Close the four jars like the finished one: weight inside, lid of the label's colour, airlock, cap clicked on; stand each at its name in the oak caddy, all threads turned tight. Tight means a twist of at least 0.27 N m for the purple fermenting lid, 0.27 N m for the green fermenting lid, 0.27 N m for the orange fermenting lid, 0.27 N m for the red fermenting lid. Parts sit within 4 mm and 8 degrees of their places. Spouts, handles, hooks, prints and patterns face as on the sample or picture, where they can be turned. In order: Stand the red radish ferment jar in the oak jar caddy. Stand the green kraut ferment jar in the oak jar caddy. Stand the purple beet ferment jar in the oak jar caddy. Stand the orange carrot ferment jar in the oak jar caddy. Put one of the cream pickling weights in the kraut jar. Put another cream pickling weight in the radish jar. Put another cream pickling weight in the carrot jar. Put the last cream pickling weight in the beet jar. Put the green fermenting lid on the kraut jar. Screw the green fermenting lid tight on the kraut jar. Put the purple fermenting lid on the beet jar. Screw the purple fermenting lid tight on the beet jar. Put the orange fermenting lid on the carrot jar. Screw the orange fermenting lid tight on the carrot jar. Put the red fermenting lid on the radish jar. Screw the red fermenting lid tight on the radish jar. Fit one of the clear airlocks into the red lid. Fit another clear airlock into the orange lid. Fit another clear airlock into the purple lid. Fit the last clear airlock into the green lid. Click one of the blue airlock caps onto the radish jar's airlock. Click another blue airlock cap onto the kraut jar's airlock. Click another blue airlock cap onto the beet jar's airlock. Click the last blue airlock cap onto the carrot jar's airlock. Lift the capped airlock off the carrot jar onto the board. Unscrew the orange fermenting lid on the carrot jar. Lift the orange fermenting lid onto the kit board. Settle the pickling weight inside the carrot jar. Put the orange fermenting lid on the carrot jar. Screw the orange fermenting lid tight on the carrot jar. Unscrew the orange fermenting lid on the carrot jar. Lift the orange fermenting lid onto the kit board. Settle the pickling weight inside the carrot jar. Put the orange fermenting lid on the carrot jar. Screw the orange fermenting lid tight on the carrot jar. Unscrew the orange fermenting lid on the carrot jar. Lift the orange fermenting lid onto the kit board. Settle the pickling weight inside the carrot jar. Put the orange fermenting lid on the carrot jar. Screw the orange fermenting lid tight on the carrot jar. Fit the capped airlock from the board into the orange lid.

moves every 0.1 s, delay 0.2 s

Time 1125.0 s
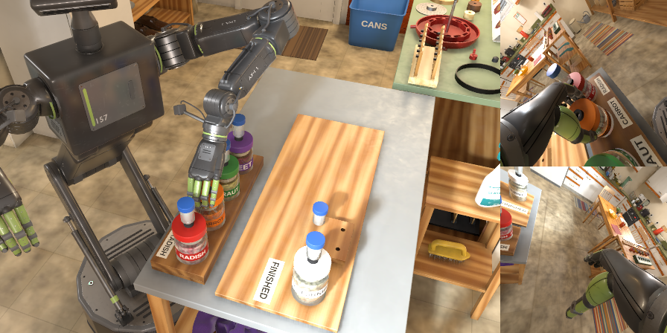C543 R391679400500600500565500424096t515488623i521606624m504606625r487607622l472604602e313674422 L474716458500600500527500596071t514495625i521411626m504407625r488410621l473410609e521643541

L501499498499456500500i499518499m500513499e488492468
L502499497499452500500t502468496
L502499497500451500500t502471496i499516499m500512499e477490455
L503499498500450500500t501473497i499514499m500511499r500505500
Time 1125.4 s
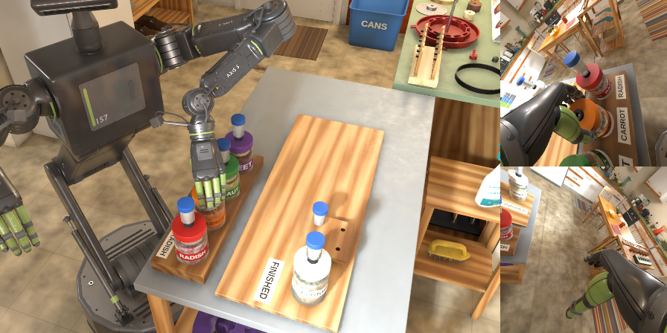C543 R391679400500600500565500424096t515488623i521606624m504606625r487607622l472604602e313674422 L474716457500600500472500596070t514494625i521411626m504407625r488410621l473413609e518641532

L503499499500450500500t501475498i499513500m500510500e474496459
L504499500500451500500t501478499i499511500m500509500
L504499501500451500500t500482499i499509500m500508500r500504500e476502467
L503499502500456500500t499483499e480504474
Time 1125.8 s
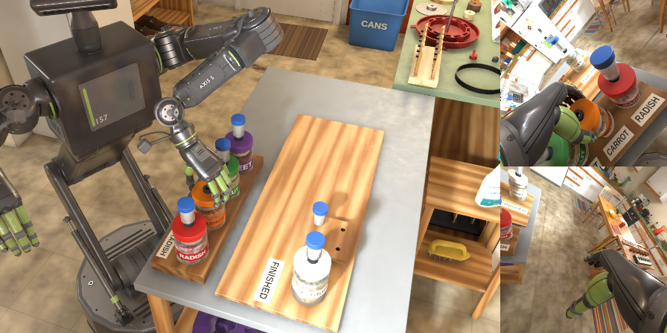C543 R391679400500600500565500424096t515488623i521606624m504606625r487607622l472604602e313674422 L475716455500600500415500552071t515495625i521411625m504408625r488411621l473413609e508638514

L502499502500466499500m500507500
L502499502500478499500t498484500i500508501r501503500
L501499502499489500500
Lt498485500i500508500
